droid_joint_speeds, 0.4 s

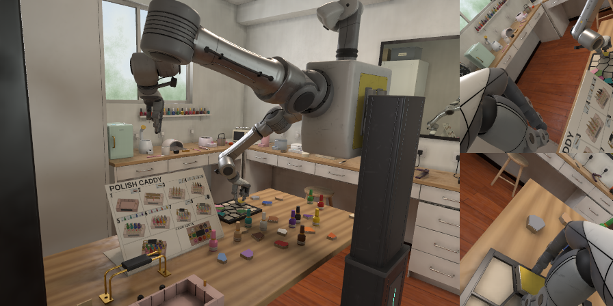R joints 73 12 -120 39 -91 77 -34, 629 -161 29, 0 -3 -100, -9 -100 3, 18, tips 14 26 134, 16 71 135, 7 48 67, -11 47 60. L joints 36 104 -34 126 106 -44 -5, 525 398 450, 2 -2 -100, -75 66 -3, 0, tips 17 -41 133, 20 -54 135, 7 -47 74, -11 -44 65. Torso joints 903. Base. Camera -398 973 579, 69 -70 -19, -71 -71 3

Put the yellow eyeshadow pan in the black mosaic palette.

[0.00, 0.01, 0.00, 0.02, 0.00, -0.01, 0.00, 0.78, -0.001, -0.001, 0.000, 0.000, 0.011, -0.001, -0.001, -0.005, 0.027, 0.000, -0.006, 0.021, 0.00, 0.01, 0.00, 0.00, 0.01, 0.01, 0.00, 1.00, 0.000, 0.000, 0.000, 0.000, 0.000, 0.000, 0.000, 0.000, 0.000, 0.000, 0.000, 0.000, 0.000, 0.000, 0.000, 0.000]
